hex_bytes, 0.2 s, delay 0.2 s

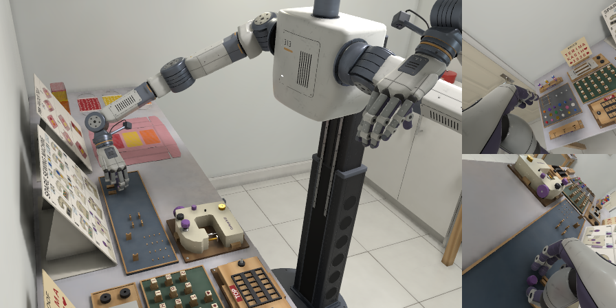R -354 831 1281, 0 100 0, 61 0 -79, 26, tips 15 26 124, 24 67 125, 6 67 125, -10 40 66, -22 39 60. L 291 324 707, 0 100 0, 85 0 53, 96, tips 15 12 123, 21 -106 124, 4 -106 125, -13 -107 122, -28 -104 102. Base. Camera 859, 2 48 88, 100 -4 0

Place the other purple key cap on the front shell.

800800800800800800DF08008198018007D58008007D5800800800800800800800800800800800800800000800800800800800800800800800800800800800800800800800800
